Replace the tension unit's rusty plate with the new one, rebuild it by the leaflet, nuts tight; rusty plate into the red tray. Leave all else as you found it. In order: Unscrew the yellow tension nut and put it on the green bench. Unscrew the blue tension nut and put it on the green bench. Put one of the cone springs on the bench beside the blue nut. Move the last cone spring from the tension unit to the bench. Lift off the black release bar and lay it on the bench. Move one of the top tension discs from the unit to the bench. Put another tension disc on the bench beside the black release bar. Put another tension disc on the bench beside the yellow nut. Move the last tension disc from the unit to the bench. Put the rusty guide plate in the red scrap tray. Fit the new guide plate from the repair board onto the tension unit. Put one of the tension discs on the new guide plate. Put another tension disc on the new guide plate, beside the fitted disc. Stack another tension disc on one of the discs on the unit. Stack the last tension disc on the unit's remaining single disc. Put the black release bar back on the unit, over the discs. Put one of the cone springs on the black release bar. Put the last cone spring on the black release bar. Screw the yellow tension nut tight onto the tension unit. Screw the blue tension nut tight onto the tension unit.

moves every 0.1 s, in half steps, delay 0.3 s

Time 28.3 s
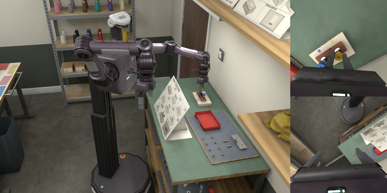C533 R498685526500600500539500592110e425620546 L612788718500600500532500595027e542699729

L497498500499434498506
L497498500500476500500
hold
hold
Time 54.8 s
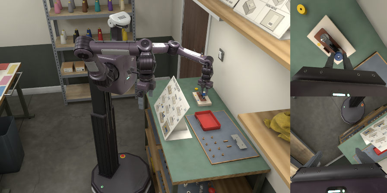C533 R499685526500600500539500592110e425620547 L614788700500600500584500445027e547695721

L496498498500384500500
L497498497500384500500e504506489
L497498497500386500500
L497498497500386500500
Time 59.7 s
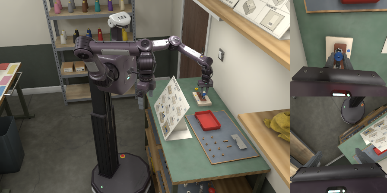C533 R499685526500600500539500592110e425620547 L614788700500600500401500490027e549685719

L497498500500384500500
L497498500500384500500
L496498498500386500500
L496498498500386500500e500512494
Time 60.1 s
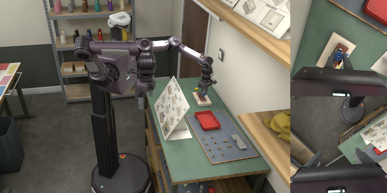C533 R499685526500600500539500592110e425620547 L614788700500600500422500437027e548688720

L496498498500384500500
L496498498500384500500
L496498498500384500500
L496498498500386500500
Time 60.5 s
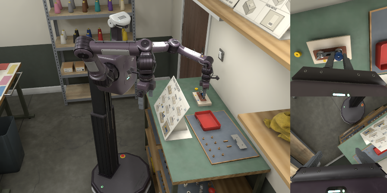C533 R499685526500600500539500592110e425620547 L614788700500600500499500400027e548691721

L496498498500386500500
L496498498500384500500
L496498498500384500500
L496498498500384500500
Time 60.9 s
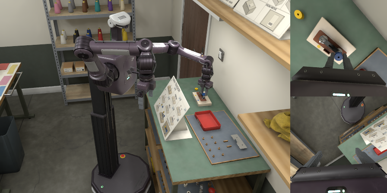C533 R499685526500600500539500592110e425620547 L614788700500600500583500445027e547696721

L496498498500384500500e502508490
L497496497500384500500
L497496497500384500500
L497496497499384498500
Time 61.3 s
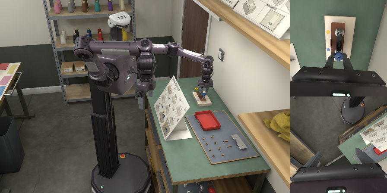C533 R499685526500600500539500592110e425620547 L614788700500600500595500530027e546698721

L497496497499384498500
L499496498500386500500
L499496498500386500500
L499496498499384498500
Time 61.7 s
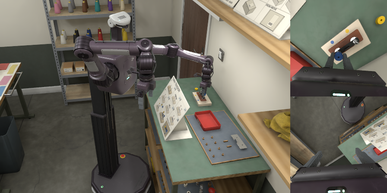C533 R499685526500600500539500592110e425620546 L614788700500600500547500588027e546700721

L497496500500392497510
L497496500500434500506
L497496500500476500500
hold
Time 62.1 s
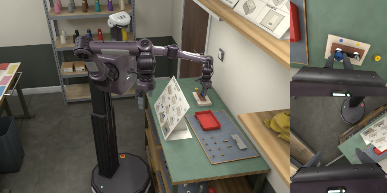C533 R499685526500600500539500592110e425620546 L614788700500600500453500588027e545704720

hold
hold
hold
hold
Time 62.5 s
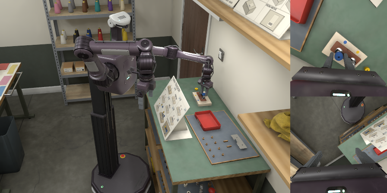C533 R499685526500600500539500592110e425620546 L614787700500600500436500577033e545704720

hold
L496498498500550500500e505490496
L496498498500598500500
L497498500500614500500
L497498500500616500500
L497498500500616500500
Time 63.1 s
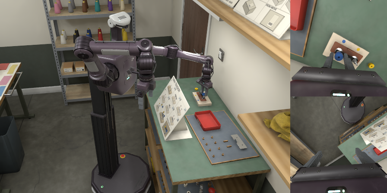C533 R499686526500600500539500592110e425620547 L614787700500600500468500595033e546702721

L497498500500616500500
L494498500500616500500
L497496500500616500500
L497498500500614500500e506484492
